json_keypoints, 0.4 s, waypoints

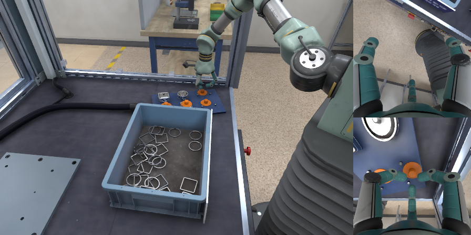R -111 -674 53, 1 0 -100, -99 -11 -1, 26, tips 0 -21 133, 18 10 132, -18 10 133. L 481 108 377, 0 0 -100, 0 -100 0, 142, tips 0 82 147, 71 -41 147, -71 -41 147. Base. Camera 702 -100 703, -55 -51 -65, -68 74 0
{"right": {"points": [-112.2, -674.4, 172.7, -88.5, -671.6, 52.9, -133.8, -676.7, 52.5], "thumb": [0.0, -21.0, 132.9], "index": [18.1, 10.3, 132.4], "middle": [-17.9, 10.3, 132.8]}, "left": {"points": [481.3, 107.6, 497.4, 481.2, 26.6, 377.4, 480.9, 188.7, 377.5], "thumb": [0.0, 82.0, 146.6], "index": [71.1, -41.1, 146.5], "middle": [-71.1, -41.1, 146.5]}, "base": [0.0, 0.0, 0.000]}

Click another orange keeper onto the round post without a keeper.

{"right": {"points": [-112.1, -674.2, 144.7, -88.7, -671.6, 24.9, -133.6, -676.7, 24.5], "thumb": [0.0, -20.9, 132.9], "index": [18.0, 9.8, 132.8], "middle": [-18.2, 10.2, 133.1]}, "left": {"points": [481.4, 108.2, 497.4, 481.3, 27.2, 377.3, 481.0, 189.3, 377.5]}}
